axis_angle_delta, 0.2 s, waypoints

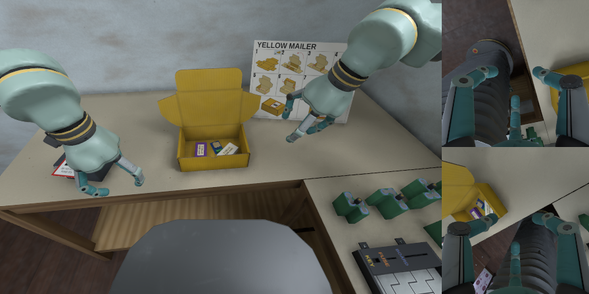R 455 -195 200, 19 22 -96, -85 -45 -28, 67, tips 0 -42 146, 36 21 147, -36 21 146. L 332 233 150, 2 -7 -100, 96 28 0, 68, tips 0 42 147, 36 -21 147, -37 -21 147. Base. Head 0 48. Camera 103 -1 516, 67 0 -75, 0 -100 0

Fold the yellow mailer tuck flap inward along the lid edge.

right position: 0.0 0.0 0.0; gripper: 6.8; thumb: 0.0 0.1 0.0; index: 0.1 0.1 0.0; middle: 0.0 0.0 0.0
left position: 0.0 0.0 0.0; gripper: 6.8; thumb: 0.0 0.0 0.0; index: 0.0 0.0 0.0; middle: 0.0 0.0 0.0
base: -0.2 -1.0 3.2
head: -0.1 0.0
